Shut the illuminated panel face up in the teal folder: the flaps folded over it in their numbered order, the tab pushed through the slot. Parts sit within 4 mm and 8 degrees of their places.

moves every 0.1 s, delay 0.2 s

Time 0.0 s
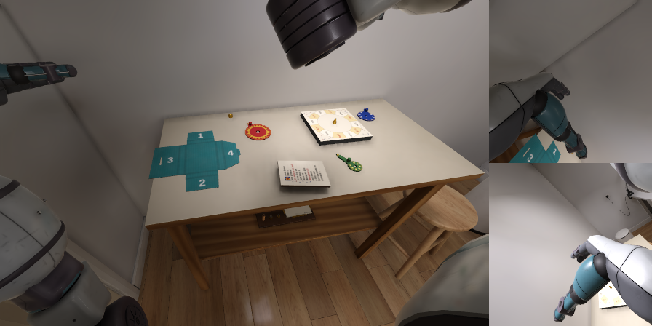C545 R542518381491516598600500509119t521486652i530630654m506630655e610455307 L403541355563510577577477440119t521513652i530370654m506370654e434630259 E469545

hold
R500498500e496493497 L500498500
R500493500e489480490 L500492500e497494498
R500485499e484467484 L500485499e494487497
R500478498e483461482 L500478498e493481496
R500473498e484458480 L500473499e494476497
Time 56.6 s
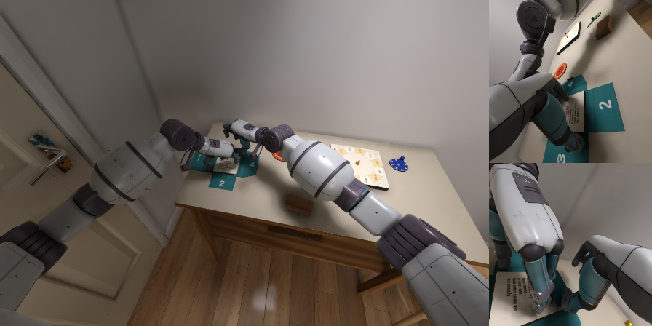C549 R485649411463588530441453566038t522518643i523598645m508555593e592616291 L476655387500596526404507473065t521502652i521387654m508446593e375620287 E511549

R500504505t500498500 L499498502498500500500t504500501
L497490502497498499500
L495486503495495498500t502499500
R500502500500500500500 L493488503492492496500t498497500i499501500
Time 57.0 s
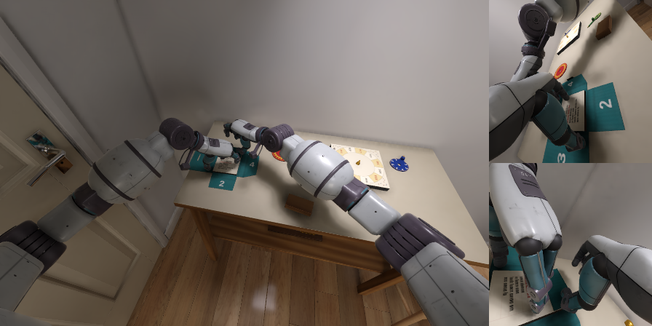C549 R485649411463588530441453566038t523519643i523598645m508555593e592616290 L475654386500597524404507472066t524502653i523385655m508446593e375619287 E511549

L492495505489490494500t497496500
Rt499498501 L491498505488489494500i498501500
L492498505488488494500i499501500
L492498505488488494500
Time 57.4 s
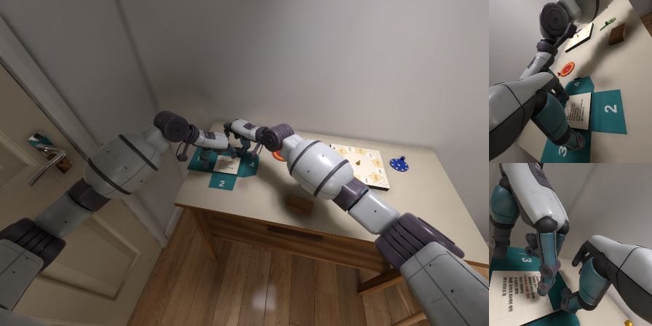C549 R485649411463588530441454566038t523518643i523598645m508555593e592616291 L472650387505599511409509459062t522498653i522386655m508446593e375619288 E511549

L493499505488488493500
Rt498498500 L494500507489488493500
L496502507489489492500
L498504508490489492500
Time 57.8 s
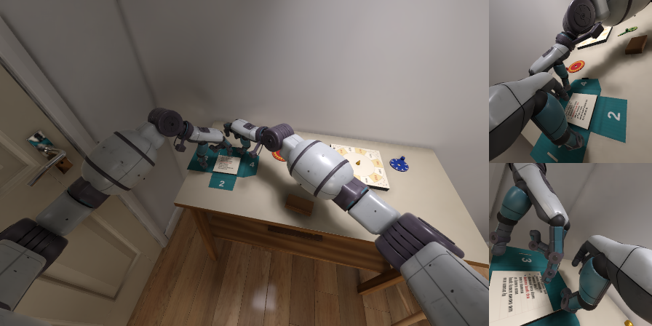C549 R485649411463588530441454566038t523518643i523598645m508555593e592616291 L470649389514599497418509443061t522498653i521387655m508446593e376619288 E511549

L500505509490489491500
L501506509490489491500
L500507508491490492500
Rt499497501 L500511506493492495500
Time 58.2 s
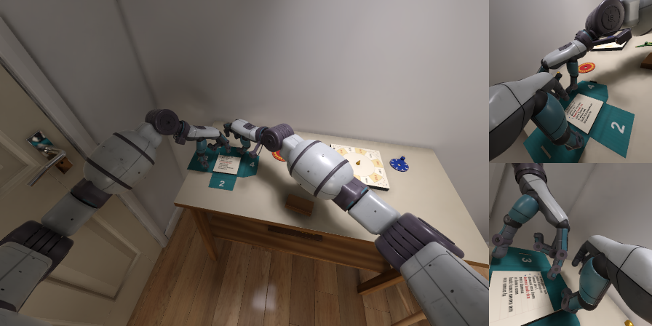C549 R485649411463588530441454566038t522518643i523598645m508555593e592616291 L470650392527595486429510430061t522498653i521387655m508446593e379622288 E511549

L500513503496495497500
L501514501
L500513500
L500512500500500500500
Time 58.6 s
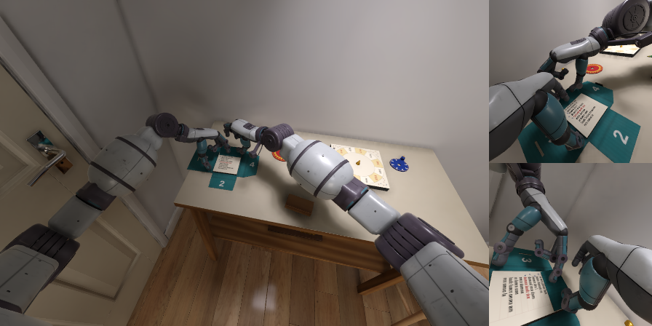C549 R485649411463588530441454566038t522518643i523598645m508555593e592616291 L470654393534592482435509424061t522498653i521387655m508446593e381624287 E511549

L500513500
Rt499497500 L501513500
hold
Lt498499500i498500500
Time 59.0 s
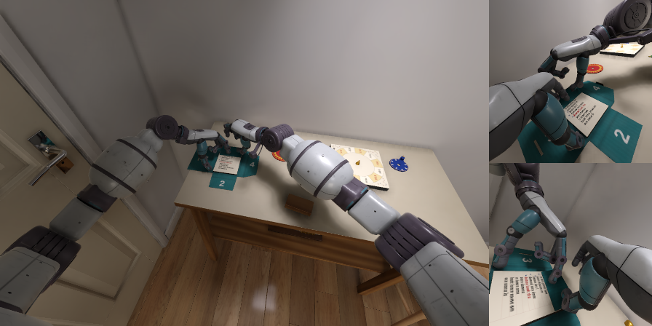C549 R485649412463588530441453566038t521518643i523598645m508555593e592616291 L470655394535592483435510424061t523498653i522387655m508446593e381625287 E511549

R500503502
Rt500496501
R501500502 L501514500499500501500i498500500
R503498501 L500514500499500500500t498499501
R506494496500501500500t501497500
R508490489499503500500t501501500 L501515499t497498501i498500500
R509490477499505501500t501503500
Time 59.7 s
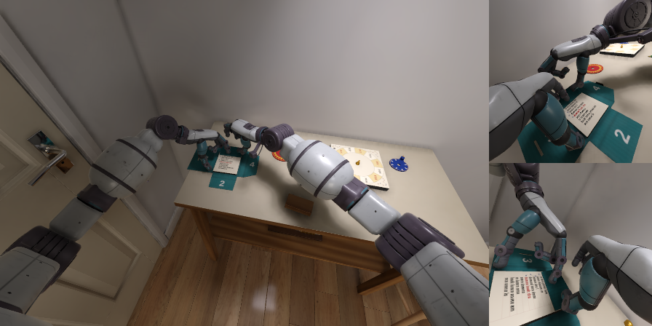C549 R486649411464588530441453566041t521515644i523598645m508555593e593616291 L470655394535592483435510424061t523498653i522387655m508446593e381625287 E511549

R509491467499507501500 L501515499500500501500t498498500i499503500m500500499
R507495460498508500500e511526464 Lt499492500i500509500m500500497
R502496459498509500500e504528464 Lt499485500i500516500m500501496
R495500458498509500500 Lt499483500i500518500m500500496
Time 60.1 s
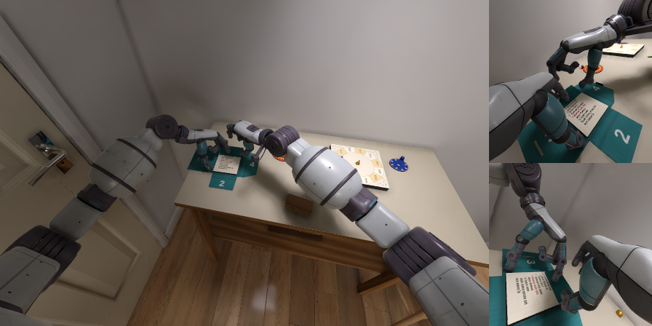C549 R489644401465588532447454571039t522517644i522598645m508555593e598624279 L470655394535592483435510425061t523498654i522387655m508446593e381625287 E511549

R487504458498508501500 Lt499487500i500512501m500500496
R481504459498507501500 Lt498494500i500506501m500500496
R479506460497507501500 Lt497500500i499501501m500500496
R478507463498507501500 Lt497502500i499500500m500500496
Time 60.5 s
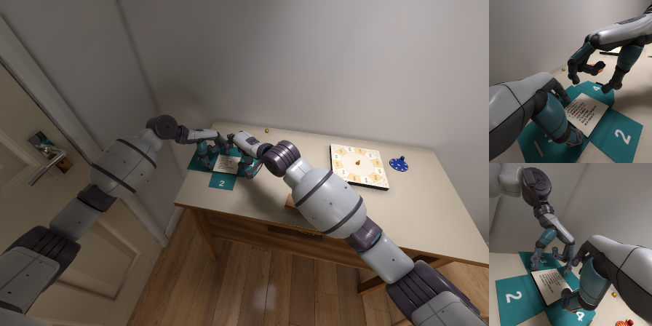C549 R487644383468589533456455578038t522518644i522598645m508555593e594636265 L470655394535592483435511425050t524489654i523393655m508446588e381625287 E511549

R478509468498506501500 Lt497504500i499499500m500500496
R480510476499505501500 Lt497505500i499498500m500499499
R483510483 Li499497500m500500502
R488510490499502500500e490507490 Lt497506500m500500504
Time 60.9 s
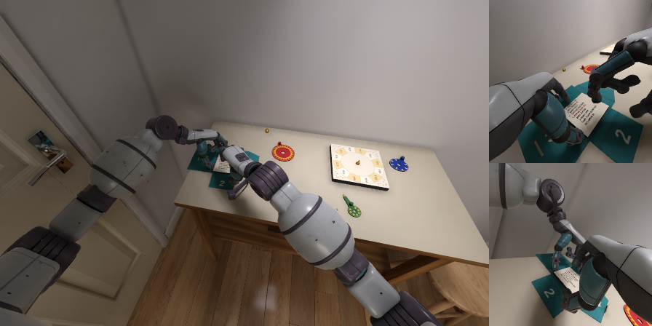C549 R479646369469589534464456582038t522518644i522598645m508555593e584646253 L470655394535592483435511424050t525489654i523392655m508446583e381625287 E511549

R493508495 Li499496499m500500504
Lm500500504
R499504501 Lt497507499
Lm500500502
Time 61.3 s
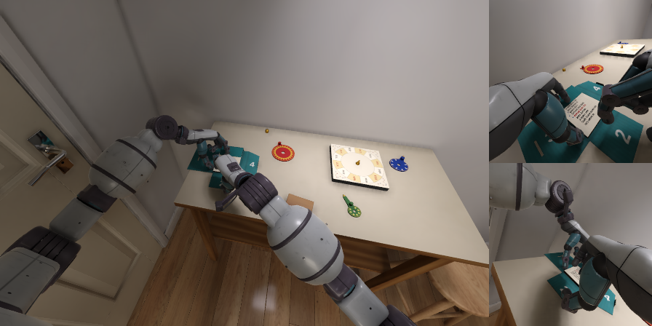C549 R475649364470589534466457584038t522518644i523598645m508555593e581648250 L470655395535592483435511424050t525489654i523392655m508445587e381625287 E511549

Lm500500502
hold
hold
R501507502 Lm500500501
R501513503
